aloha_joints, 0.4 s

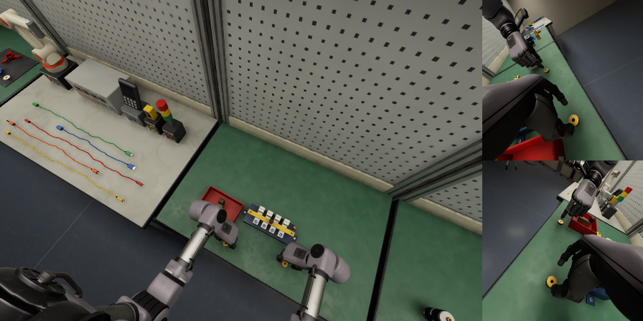R joints -3 -7 83 29 -86 -86, 309 -125 880, -16 -2 -99, 8 100 -3, 22, tips 15 20 124, 23 73 125, 5 43 74, -11 40 66, -27 37 59. L joints -11 -7 90 28 -86 -87, 263 125 879, -15 3 -99, -8 100 4, 22, tips 15 -21 124, 23 -73 126, 5 -44 74, -11 -40 66, -27 -38 60. Torso joints 714. Base. Camera 215 29 1806, 39 21 -90, 47 -88 0
[-0.184, -0.130, 1.569, 0.488, -1.495, -1.521, 0.23, 0.015, -0.021, 0.124, 0.023, -0.073, 0.126, 0.005, -0.044, 0.074, -0.011, -0.040, 0.066, -0.027, -0.038, 0.060, -0.052, -0.114, 1.447, 0.510, -1.496, -1.498, 0.23, 0.015, 0.020, 0.124, 0.023, 0.073, 0.125, 0.005, 0.043, 0.074, -0.011, 0.040, 0.066, -0.027, 0.037, 0.059, 0.714, 0.000, 0.000, 0.000]

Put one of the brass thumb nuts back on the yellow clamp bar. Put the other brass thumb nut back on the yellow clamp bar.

[-0.155, -0.121, 1.461, 0.502, -1.422, -1.557, 0.23, 0.015, -0.021, 0.124, 0.023, -0.072, 0.126, 0.005, -0.044, 0.074, -0.011, -0.040, 0.067, -0.027, -0.037, 0.060, -0.020, -0.104, 1.330, 0.525, -1.422, -1.539, 0.22, 0.015, 0.021, 0.124, 0.023, 0.072, 0.125, 0.005, 0.043, 0.073, -0.012, 0.041, 0.065, -0.027, 0.037, 0.059, 0.714, 0.000, 0.000, 0.000]
